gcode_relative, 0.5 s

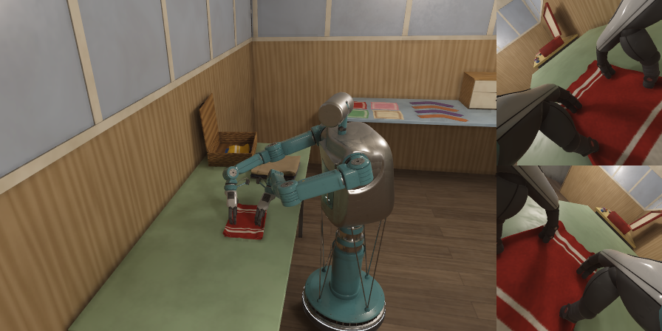R 607 8 17, -4 2 -100, 16 99 1, 68, tips 15 5 124, 21 88 125, 4 88 125. L 481 36 17, 15 -4 -99, -41 -91 -2, 68, tips 15 -6 125, 21 -88 125, 4 -89 125. Base. Camera 623 1562 1040, -5 -90 -43, -100 8 -3

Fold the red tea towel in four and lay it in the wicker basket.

T1 G91 G1 X-0.2 Y0.2 Z-3.6 A0.0 B0.0 C0.0 S67.9
T2 G91 G1 X0.2 Y0.2 Z-3.6 A0.0 B0.0 C0.0 S68.5
T2 M100 (thumb) 0.0 1.0 -0.5
